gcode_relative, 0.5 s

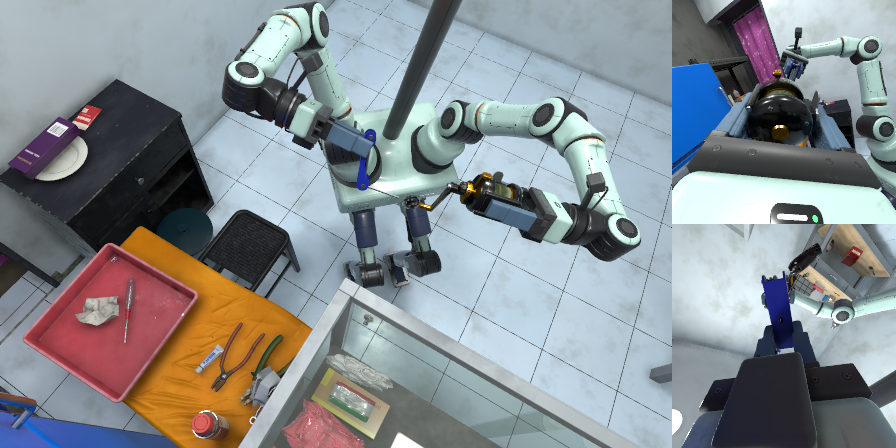R 191 -230 567, 55 80 -23, -72 31 -62, 26. L 324 -43 541, -47 -87 15, -80 35 -49, 76. Camera 632 -415 1158, -45 15 -88, 24 97 4

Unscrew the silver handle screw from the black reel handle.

T1 G91 G1 X0.0 Y0.0 Z0.0 A0.0 B0.0 C0.0 S0.0
T2 G91 G1 X0.0 Y0.0 Z0.0 A0.0 B0.0 C0.0 S37.0
